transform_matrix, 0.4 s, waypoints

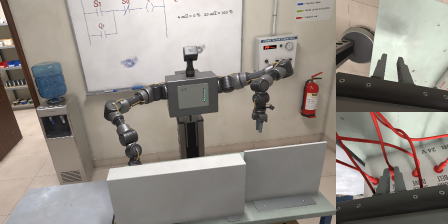R 696 -417 103, 61 -1 -79, 2 100 0, 11. L 400 360 211, 0 0 -100, 100 0 0, 24. Base. Camera 1724 -261 960, -92 4 -39, 8 99 -9
right matrix: -0.792 0.020 0.610 0.696 0.015 1.000 -0.013 -0.417 -0.611 -0.001 -0.792 0.103; gripper: 0.011
left matrix: -0.001 1.000 -0.002 0.400 1.000 0.001 -0.001 0.360 -0.001 -0.002 -1.000 0.211; gripper: 0.024
base: 0.000 0.000 0.000

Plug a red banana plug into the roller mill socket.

right matrix: -0.792 0.020 0.610 0.707 0.015 1.000 -0.013 -0.418 -0.610 -0.001 -0.792 0.104; gripper: 0.000
left matrix: -0.001 1.000 -0.003 0.400 1.000 0.001 -0.001 0.360 -0.001 -0.003 -1.000 0.211
